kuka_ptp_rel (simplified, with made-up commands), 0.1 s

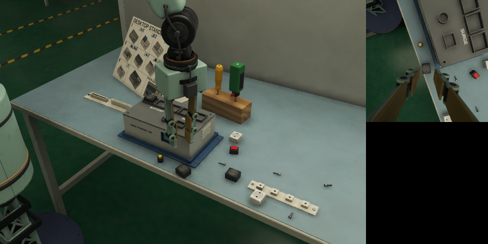R joints 64 40 115 -1 26 -127, 323 -618 137, -1 1 -100, 90 -45 -2, 40. Torso joints 187. Base. Camera -357 -1098 759, 68 47 -56, 56 -83 -2

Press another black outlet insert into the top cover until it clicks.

PTP_REL {A1 0.42, A2 1.29, A3 0.35, A4 0.99, A5 -2.18, A6 -4.99}
